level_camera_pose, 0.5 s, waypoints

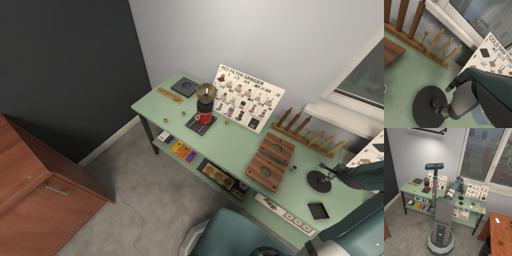R 666 772 262, -1 100 0, 82 1 58, 24, tips 15 20 125, 15 73 125, 6 44 74. Base. Head 37 54. Camera 861, 0 81 58, 100 0 0
R667693316499600500582501558024t500500500i500500500m500500500 B500500500 E500500

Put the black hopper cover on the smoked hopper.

R669701314501600500583500556024
